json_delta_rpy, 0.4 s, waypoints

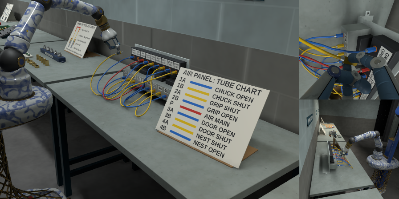R 669 96 228, 38 -23 -90, 76 -47 44, 17, tips 0 28 101, 11 0 143, -10 1 143. Base. Camera -236 -1452 609, 56 75 -36, 81 -59 2

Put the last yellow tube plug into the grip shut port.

{"arm": {"position": {"x": 48.9, "y": -43.2, "z": -33.2}, "rotation": {"roll": -0.3, "pitch": 0.4, "yaw": 4.0}, "grip": 0.09, "index": {"index_x": -18.2, "index_y": -2.8, "index_z": -10.6}, "middle": {"middle_x": 18.0, "middle_y": -2.1, "middle_z": -10.6}}}
